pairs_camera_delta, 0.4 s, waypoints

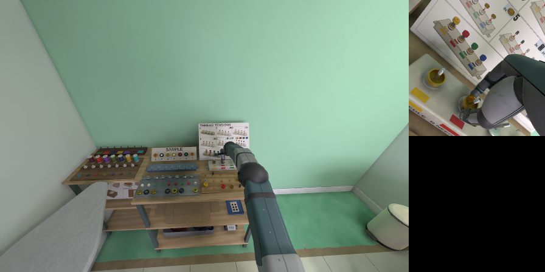R 138 186 1035, 0 85 53, -4 -53 85, 14, tips 15 24 125, 15 62 126, 7 44 63. Camera 764, 0 -85 -52

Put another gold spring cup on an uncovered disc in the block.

position x=+1 y=-22 z=-17 grip=+15 thumb thumb_x=+0 thumb_y=-7 thumb_z=+0 index index_x=+0 index_y=+15 index_z=-1 middle middle_x=-1 middle_y=-2 middle_z=+9
